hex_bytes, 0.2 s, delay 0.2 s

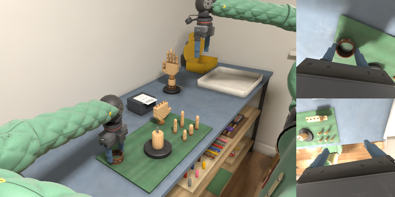R 243 262 1015, 0 100 0, 54 0 84, 110. L -140 567 672, 0 100 0, 54 1 84, 56. Camera 603, -1 44 90, 100 3 0

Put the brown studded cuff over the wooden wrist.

8057FF8028008008000007FE81773F800800800951
